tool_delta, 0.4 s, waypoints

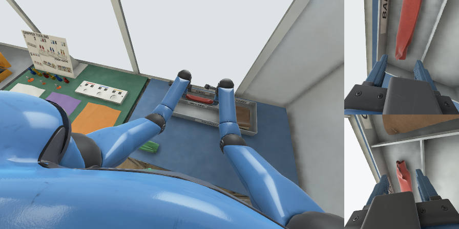R 301 717 548, 10 94 32, -27 34 -90, 60. L 91 717 613, 10 94 32, -27 34 -90, 60. Base. Camera 805, 0 86 51, 100 0 0

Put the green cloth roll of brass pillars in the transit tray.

R502519462497500500500 L495518463497500500500 B499502500
